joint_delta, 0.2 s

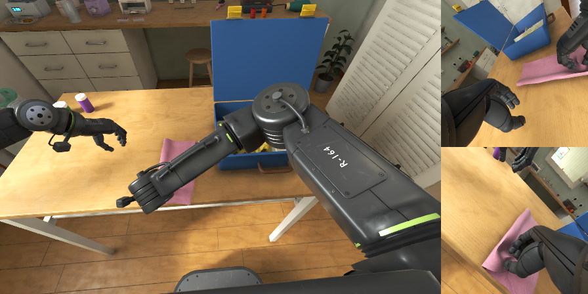R joints 87 -9 -114 101 49 -81 117, 389 139 14, -4 -1 -100, 100 6 -4, 14, tips 13 26 104, 18 52 105, 4 53 105, -10 53 102, -24 54 92. L joints 91 72 -102 103 105 -45 -28, 505 287 100, 0 0 -100, -62 78 0, 22, tips 12 -22 104, 18 -56 105, 4 -57 106, -10 -57 102, -23 -59 92. Torso joints 678. Base. Camera 129 -3 541, 62 -5 -79, -8 -100 0

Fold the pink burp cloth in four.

R502497498505501498507509t500496500i500507500m500504500r500505500l500505500 L500500500500500500500501t500500500i500500500m500500500r500500500l500500500 B500500500
